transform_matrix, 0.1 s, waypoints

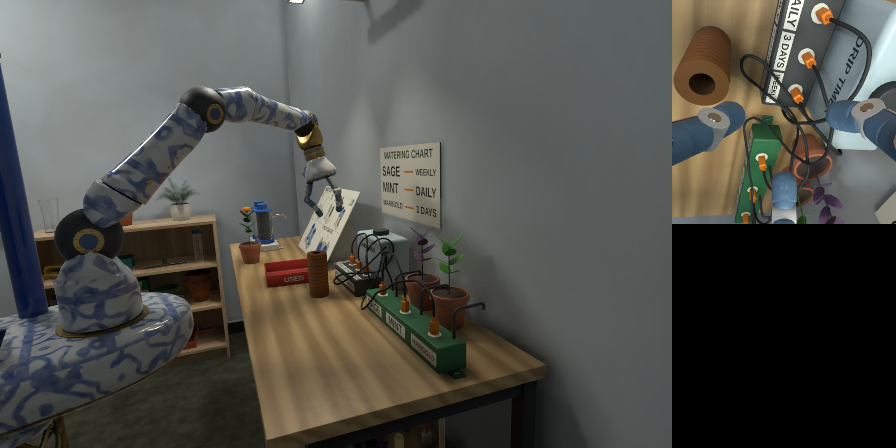R 652 39 243, 17 -19 -97, 81 -54 25, 58, tips 0 -36 147, 33 20 147, -31 18 147. Base. Camera 37 -853 384, 57 81 -17, 81 -58 -5
matrix: 0.568 0.805 0.171 0.652 0.821 -0.539 -0.189 0.039 -0.060 0.247 -0.967 0.243; gripper: 0.058; thumb: 0.000 -0.036 0.147; index: 0.033 0.020 0.147; middle: -0.031 0.018 0.147
base: 0.000 0.000 0.000

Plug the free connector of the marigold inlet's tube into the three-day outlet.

matrix: 0.563 0.823 0.074 0.605 0.825 -0.554 -0.112 0.041 -0.052 0.124 -0.991 0.275; gripper: 0.057; index: 0.031 0.018 0.147; middle: -0.031 0.018 0.146
base: 0.001 0.000 0.000
